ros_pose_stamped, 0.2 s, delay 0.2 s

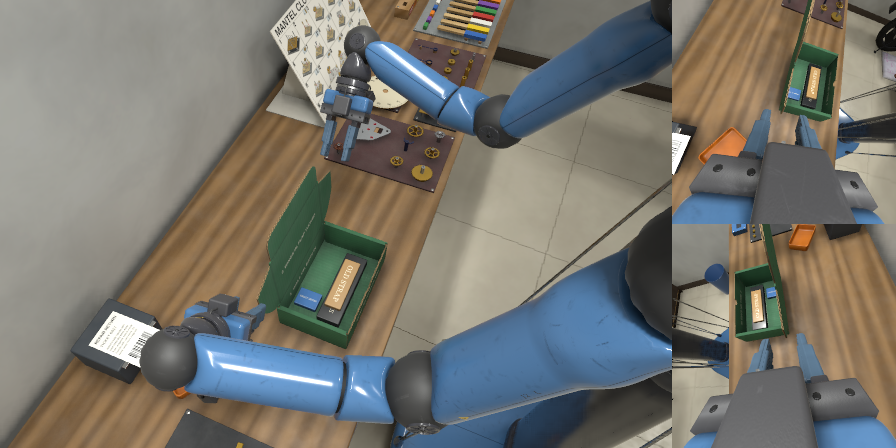R 550 -194 1026, -4 70 -71, 100 0 -5, 36. L 547 203 1032, 1 -70 -71, -99 -8 6, 38. Base. Camera 270 501 1806, 22 -54 -81, -92 -38 1
right_pose: {position: {x: 0.5502, y: -0.1939, z: 1.0261}, orientation: {x: -0.660, y: -0.647, z: -0.251, w: 0.287}}
right_gripper: {position: 0.0363}
left_pose: {position: {x: 0.5475, y: 0.2030, z: 1.0317}, orientation: {x: 0.689, y: -0.618, z: 0.258, w: 0.277}}
left_gripper: {position: 0.0376}
base: {forward: 0.0000, left: 0.0000, turn_left: 0.000}

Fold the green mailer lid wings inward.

right_pose: {position: {x: 0.5497, y: -0.1933, z: 1.0266}, orientation: {x: -0.660, y: -0.647, z: -0.252, w: 0.287}}
left_pose: {position: {x: 0.5477, y: 0.2044, z: 1.0271}, orientation: {x: 0.668, y: -0.637, z: 0.258, w: 0.285}}
base: {forward: 0.0001, left: -0.0002, turn_left: 0.000}
